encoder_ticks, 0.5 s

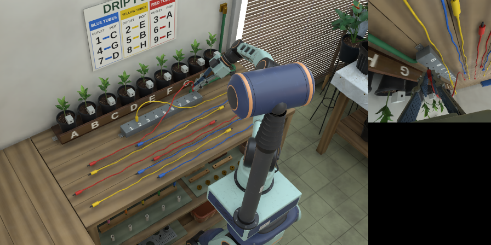R joints 49 72 33 52 14 71 -110, 648 -198 95, 26 66 -71, -93 36 -1, 12. Torso joints 368. Base. Camera -536 780 1486, 54 -41 -73, -58 -82 4
2601,2870,2418,2644,2204,2850,799,12,368,0,0,2048

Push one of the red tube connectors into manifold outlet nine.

2600,2879,2417,2642,2203,2845,794,0,368,0,0,2048
